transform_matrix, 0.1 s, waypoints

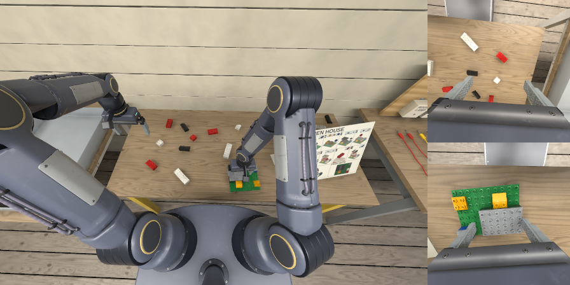R 372 -124 56, 0 0 -100, -9 100 0, 99. L 437 345 307, 0 0 -100, 0 100 0, 110. Base. Camera 44 3 835, 55 1 -83, 2 -100 0
right matrix: -0.995 -0.095 -0.002 0.372 -0.095 0.995 -0.002 -0.124 0.002 -0.002 -1.000 0.056; gripper: 0.099
left matrix: -1.000 0.000 -0.002 0.437 0.000 1.000 0.000 0.345 0.002 0.000 -1.000 0.307; gripper: 0.110
base: 0.000 0.000 0.000

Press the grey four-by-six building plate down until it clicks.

right matrix: -0.996 -0.095 0.001 0.374 -0.095 0.996 -0.001 -0.145 -0.001 -0.001 -1.000 0.056; gripper: 0.037
left matrix: -1.000 0.000 -0.001 0.436 0.000 1.000 0.001 0.344 0.001 0.001 -1.000 0.307
base: 0.000 0.001 0.000
